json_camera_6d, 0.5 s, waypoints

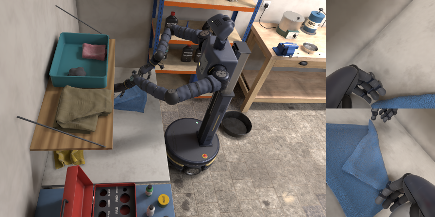R -143 -224 2012, -13 67 73, -89 25 -39, 33, tips 15 23 124, 21 71 126, 3 71 125, -13 72 121, -28 74 109. L -324 -93 1824, -22 65 72, 97 21 10, 35, tips 15 -22 124, 21 -71 125, 4 -72 125, -13 -72 122, -27 -74 109. Base. Camera 2204, 13 -67 -73
{"right": {"position": [-0.143, -0.224, 2.012], "rotation": [0.439, 0.698, -0.566, -0.889, 0.245, -0.387], "gripper": 0.033, "thumb": [0.015, 0.023, 0.124], "index": [0.021, 0.071, 0.126], "middle": [0.003, 0.071, 0.125], "ring": [-0.013, 0.072, 0.121], "little": [-0.028, 0.074, 0.109]}, "left": {"position": [-0.324, -0.093, 1.824], "rotation": [0.084, -0.728, 0.681, 0.972, 0.210, 0.104], "gripper": 0.035, "thumb": [0.015, -0.022, 0.124], "index": [0.021, -0.071, 0.125], "middle": [0.004, -0.072, 0.125], "ring": [-0.013, -0.072, 0.122], "little": [-0.027, -0.074, 0.109]}, "base": [0.000, 0.000, 0.000]}

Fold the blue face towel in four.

{"right": {"position": [-0.140, -0.221, 2.010], "rotation": [0.233, 0.733, -0.639, -0.963, 0.084, -0.256], "gripper": 0.033, "thumb": [0.015, 0.023, 0.124], "index": [0.021, 0.071, 0.126], "middle": [0.004, 0.071, 0.125], "ring": [-0.013, 0.072, 0.121], "little": [-0.027, 0.074, 0.109]}, "left": {"position": [-0.204, -0.064, 1.815], "rotation": [0.196, -0.710, 0.676, 0.970, 0.242, -0.027], "gripper": 0.034, "thumb": [0.015, -0.022, 0.124], "index": [0.021, -0.072, 0.125], "middle": [0.004, -0.072, 0.126], "ring": [-0.013, -0.072, 0.122], "little": [-0.027, -0.074, 0.109]}, "base": [0.000, 0.000, 0.000]}
